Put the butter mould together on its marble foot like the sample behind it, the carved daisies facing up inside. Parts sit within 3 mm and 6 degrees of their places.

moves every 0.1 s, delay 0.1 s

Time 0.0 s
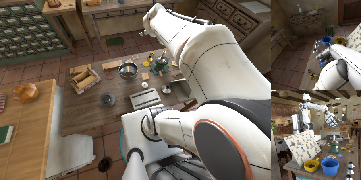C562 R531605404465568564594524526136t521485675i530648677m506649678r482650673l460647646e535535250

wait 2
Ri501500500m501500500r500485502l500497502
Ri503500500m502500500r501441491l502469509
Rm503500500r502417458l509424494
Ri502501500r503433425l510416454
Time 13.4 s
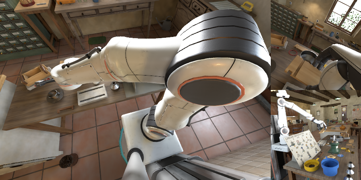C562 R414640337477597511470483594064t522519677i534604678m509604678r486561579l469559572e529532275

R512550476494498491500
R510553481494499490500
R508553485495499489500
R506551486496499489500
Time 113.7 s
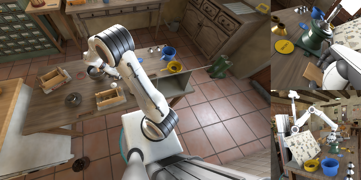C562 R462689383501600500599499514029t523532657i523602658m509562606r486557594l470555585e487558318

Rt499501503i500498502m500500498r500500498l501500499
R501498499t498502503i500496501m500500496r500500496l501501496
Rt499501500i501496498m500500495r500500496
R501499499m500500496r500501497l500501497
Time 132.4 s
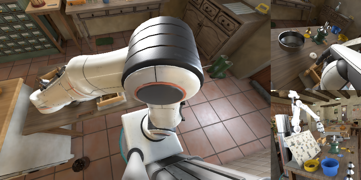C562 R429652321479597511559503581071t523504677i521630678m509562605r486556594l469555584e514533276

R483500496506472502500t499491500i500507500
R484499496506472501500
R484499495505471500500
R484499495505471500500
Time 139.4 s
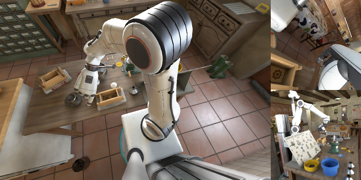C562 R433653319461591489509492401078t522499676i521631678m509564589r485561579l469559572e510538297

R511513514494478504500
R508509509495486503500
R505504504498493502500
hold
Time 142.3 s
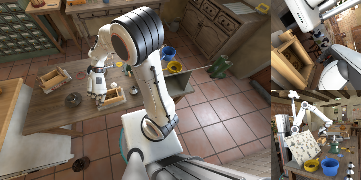C562 R437666321457588481534496406078t521499676i521632678m509564589r485561579l469559572e503542305

R502505500
R501504499501500501500
R502503500
R504501501
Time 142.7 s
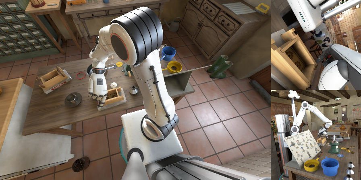C562 R438668322456588483534498406078t521499676i521632678m509564589r485561579l469559572e503542305

R505500501
R505500500
R503501500501500500500
R501503500
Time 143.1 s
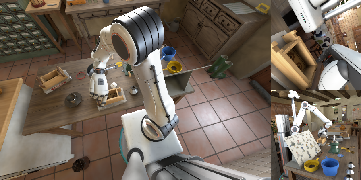C562 R439669322456588483534498406078t521499676i521632678m509564589r485561579l469559572e504542305

R500504499
R500504499
hold
R501500500
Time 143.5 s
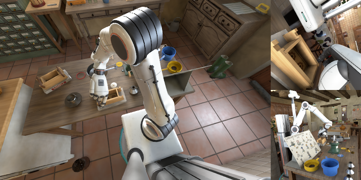C562 R438670322456588483534499406078t521499676i521632678m509564589r485561579l469559572e503543306

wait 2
Rt501505501i500496501
R501499500t501500500i500499500
Rt500499500i500501500
Rt500498500i500501500
Rt500498500i500502500
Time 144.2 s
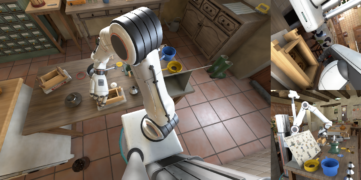C562 R438670322456588483534499406082t521496676i521634678m509564589r485561579l469559572e503543306

Rt500497500i500502500
Rt500497500i500504500m500498506r500498505l501498504
Rm500497510l500498505
R501497499t500501500m500497511r500498509l501498508
R501485499500501500500m500500509l501499506
R502471502500502500500m500501506r500499507l500500504
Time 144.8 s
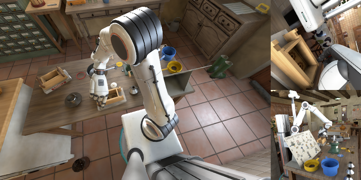C562 R439669322457588483533499406084t521495676i521638678m509561600r485558588l469556579e504542304

R509462512505507498500r500499504l500500502
R516462523510513496500m500500502l501500502
R524472533512518493500r500500502
R530484540510522491500l501499502
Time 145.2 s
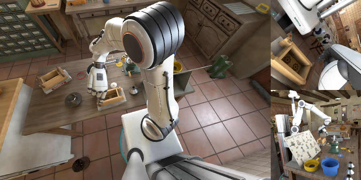C562 R443654330459591499520507402083t521495676i521638678m509562605r486557593l469556583e516535294

R535494543507523492500
R538498542505523494500
R541499540504524495500
R544500538503524496500
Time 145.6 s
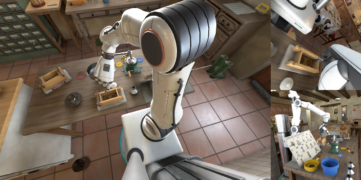C562 R459652350473594519486516402083t521495676i521638678m509562605r486557594l470555585e522534292

R547500534502522498500
R549500532501522500500
R552500529500523501500
R553500526499522501500
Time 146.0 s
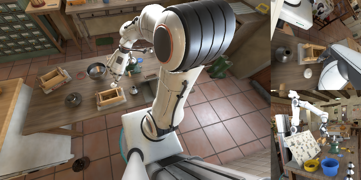C562 R480652365482594528454517413083t521495676i521638678m509562605r486557594l470555585e528533292

R555500523498522501500
R556500521497523500500
R557501517496523499500
R556504515494523499500
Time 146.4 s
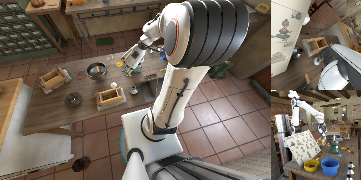C562 R504652375490595528426512433083t521495676i521638678m509562605r486557594l470555585e533534294

R553514515491522499500
R548525516488519498500
R541537520486516498500
R533542522486513498500
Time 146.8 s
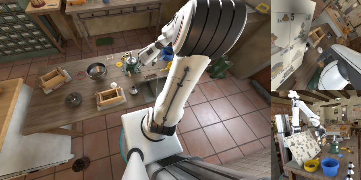C562 R527659381497599514409503458083t521495676i521638678m509562605r486557594l470555585e540539309

R523538517490508498500
R514527510494504499500
R507514504498502499500
hold
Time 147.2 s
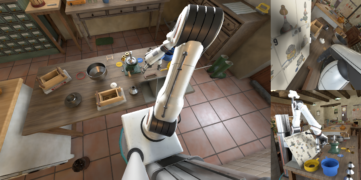C562 R536674387498600499405498468083t521495676i521638678m509562605r486557594l470555585e545548323

hold
hold
hold
hold
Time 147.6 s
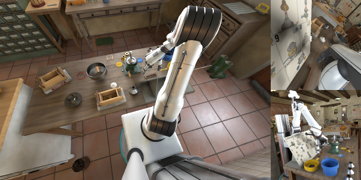C562 R536674387499600500405500468083t521495676i521638678m509562605r486557594l470555585e545548323

R499499499
hold
R499499500
hold
hold
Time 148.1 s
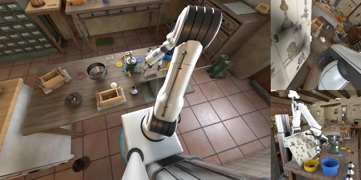C562 R536674387499600500405500468083t521495676i521638678m509562605r486557594l470555585e545548323

hold
R502509496
R504518493
R504520494
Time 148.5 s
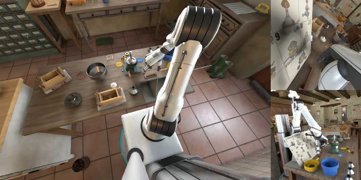C562 R536678386499600500405499468083t521495676i521638678m509562605r486557594l470555585e546549324

R502516497
R500512499
R500510499
R500508499
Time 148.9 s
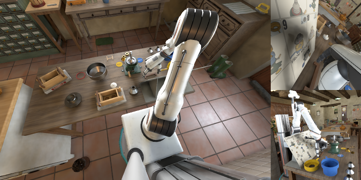C562 R537685385499600500405499468083t521495676i521638678m509562605r486557594l470555585e547551327

R500506499500500500500
Rt500500501
R500503499i501499500
hold
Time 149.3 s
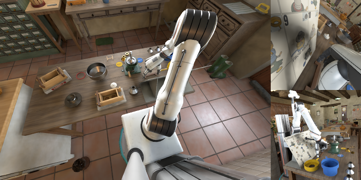C562 R537685386500600500405500468083t522496677i521638678m509562605r486557594l470555585e547552328

hold
Rt499501500i500496501
R500504499t499507499i500490500
Rt499510499i500487500
Rt500512500i501487501
Rt500507501i501493501r500500499
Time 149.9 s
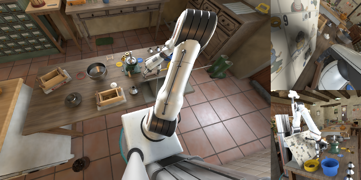C562 R537685386500600500405500468078t521498676i521633677m509562605r486557594l470555585e547552328

Rt500509502i501490502m500500496r500500496l501501497
Rt500511502i501489502l501501496
Rm500500495r500500496
Rm500500495r500500496l501501496
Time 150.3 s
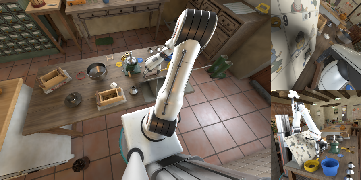C562 R537685386500600500405500468077t521499677i521633678m509562602r486557591l470556581e547552328

Rr500500496
Rm500500496r500501496l501501497
Rm500500496r500501496l500501497
Rm500500496r500501496l500501497
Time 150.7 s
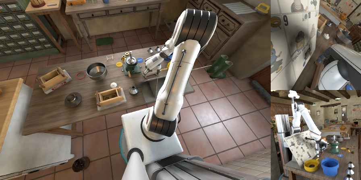C562 R537685386500600500405500468077t521499677i521633678m509562595r486558585l470558576e547552328

Rm500500496r500501496l500501497
R500502499m500501496r500501497l500501497
R499497499
R499485498501500500500m500502498r499502498
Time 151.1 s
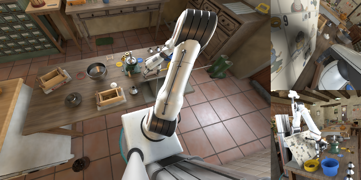C562 R537685386500600500405500468076t521500677i521632678m509562590r486559581l469559573e547551327

R498471497503499499500
R495456494507497499500
R491447490510495499500
R486445485512493499500
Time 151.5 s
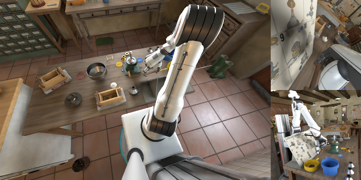C562 R535670384501600508406503465077t521500677i521632678m509564589r486560580l469559572e542541312

R480451480512490500500
R469467473510484501500
R460484467507478502500
R456496464505476500500
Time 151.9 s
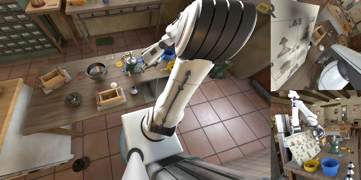C562 R524653376498597525415511449077t521500677i521632678m509564589r486560580l469559572e535533291

R455499463504475499500
R455500464503474498500
R456501465501472498500
R460501468499471500500
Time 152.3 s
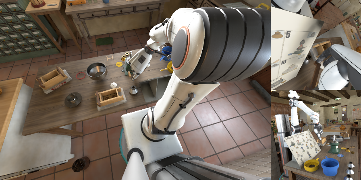C562 R504652360490595530441519422077t521500677i521632678m509564589r486560580l469559572e531532280

R464500471497471502500t501510501r500501499
R467500475494472505500
R470502480491472506500
R473505484489473507500
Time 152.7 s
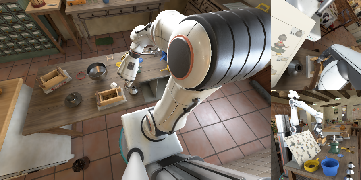C562 R488652347477595519479514403077t522500677i521632678m509564589r486561579l469559572e528532285

R475508486487475508500
R477510486485476509500
R480511487486477510500
R485509489489482508500
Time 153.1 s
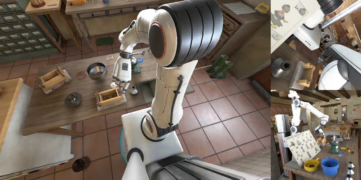C562 R477655339464593489517495402077t522500677i521632678m509564589r486561579l469559572e520537302

R490506492492488506500
R495502496495494503500
hold
R500500499
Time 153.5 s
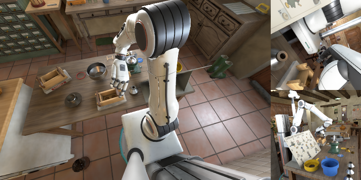C562 R472657336461588473533486406077t522500677i521632678m509564589r486561579l469559572e517540308

hold
hold
hold
R502499499
hold
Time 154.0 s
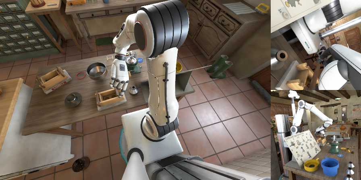C562 R472657335461588473532486406077t522500677i521632678m509564589r486561579l469559572e517540308

hold
R501500500
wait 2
R501507500500500501500
R501514500500500502500
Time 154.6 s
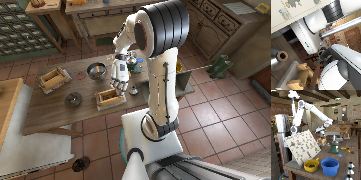C562 R473658336460588473532486406077t522500677i521632678m509564589r486561579l469559572e516540309

R500514499
R501509499
R502505498
R502501496501500500500
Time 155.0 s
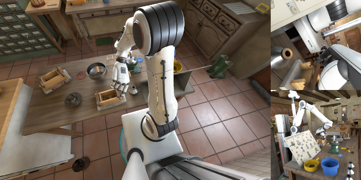C562 R473663335459587473533486406077t522500677i521632678m509564589r486561579l469559572e515542311

R502500495504500501500
R502502496507500502500
R502502497507500502500
R501502498504500502500
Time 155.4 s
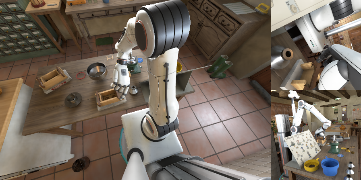C562 R473664334457588480533495406077t522500677i521632678m509564589r486561579l469559572e517539306

R502504500502500501500
R503505501501500500500
R503505501501500500500
R503505501501500500500t503510501i500490501
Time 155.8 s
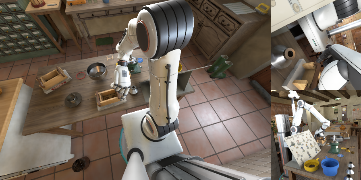C562 R474666334456588482533497406077t521500677i521632678m509564589r486561579l469559572e518539306

R502505500501500500500
R502505500501500500500
R503503500
R505501502t498504500i500493500
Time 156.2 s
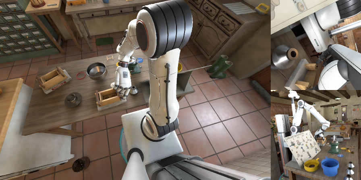C562 R475668335456588483533498406066t524509678i521628679m509564589r486561579l469559572e518539307

R506501502
R504501502i501493500
Rt501504499i501493500
R501499500501500500500t500505499i501495500
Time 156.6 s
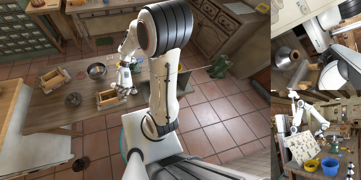C562 R476669335456588483533498406059t522512677i522621678m509564589r486561579l469559572e518539307

R501499499t499497499i499504499m500498516r500496514l501496512
Ri499505500
Ri499505500m500498511
Ri500501500m500500503
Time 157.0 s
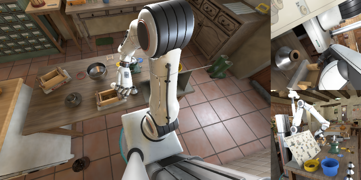C562 R476669335456588484533499406064t521509676i521625678m509561604r486557593l470555584e518539307

Rt500496500i500502500r500500501
R501499500t500491500i500508500
Rt500487500i500513500
hold
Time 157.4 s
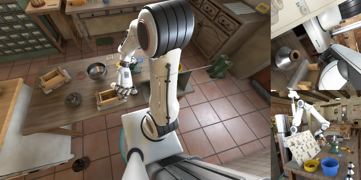C562 R476669335456588484533499406077t521499676i521634678m509562605r486557594l470555584e518539307

hold
hold
hold
R490494495
R481491492
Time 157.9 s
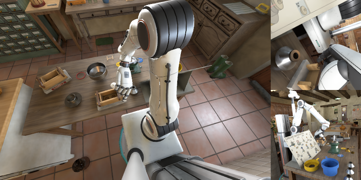C562 R474668335456588484533499406085t521494676i521639678m509562605r486557594l470555584e518539306

R486493494
R495497498
hold
R501500500
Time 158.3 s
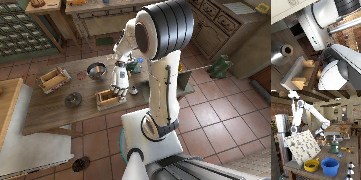C562 R470666333456588484533499406085t521494676i521639678m509562605r486557594l470555584e517538305

Rt500504500i500497500
Rt500510500i500492500
Rt500513500i500488500
Rt500501500i500499500
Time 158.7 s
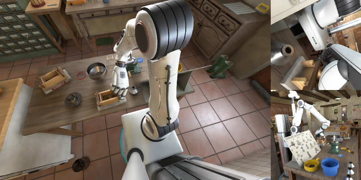C562 R470666333456588484533499406076t521501676i521634678m509562605r486557594l470555584e517538305

Rt500504501i501497501m500500499r500500499
Rt500508502i501493502m500500495r500500496l501501497
Rt500508501l501501496
Rt500508501i500491501m500500495r500500496
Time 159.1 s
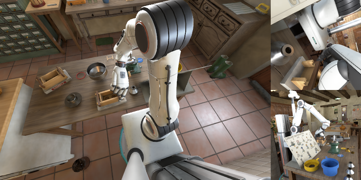C562 R470666333456588484533499406076t521501677i522634678m509562601r486557590l470556581e517538305

Rm500500496r500500496l501501496
Ri500492501m500500496r500501496
Rm500500496r500501496l500501497
Rm500500496r500501496l500501497
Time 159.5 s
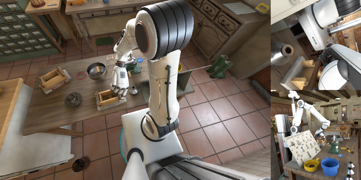C562 R470666333456588484533499406076t521501677i521634678m509562596r486557586l470557577e517538305

Rm500500496r500501496l500501497
R502499500t501508501m500501496r500501496l500501497
R506499502
R510500503m500502498r499502498l500501498
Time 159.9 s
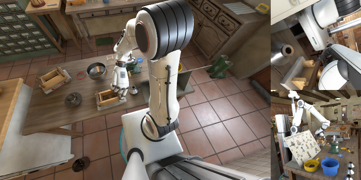C562 R471666334456588484533499406076t521501677i521634678m509563591r486558581l469559573e517538305

R509501502
R506501501
R504501501t501508500m500500499r500502499
hold
